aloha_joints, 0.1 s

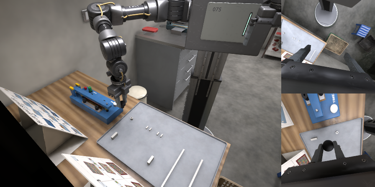R joints 93 60 -108 106 -74 -3 66, 459 -428 171, 1 1 -100, -94 35 0, 33. L joints 137 20 -88 139 -64 41 -140, 296 112 466, 0 0 -100, 0 100 0, 110. Torso joints 887. Camera 991 -151 714, -73 -24 -64, -30 95 -2
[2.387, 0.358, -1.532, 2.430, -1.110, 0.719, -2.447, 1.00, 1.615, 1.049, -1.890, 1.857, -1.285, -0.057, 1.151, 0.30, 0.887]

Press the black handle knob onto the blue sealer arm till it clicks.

[2.387, 0.358, -1.532, 2.431, -1.111, 0.718, -2.447, 1.00, 1.723, 1.168, -1.970, 1.807, -1.301, -0.007, 0.991, 0.21, 0.887]
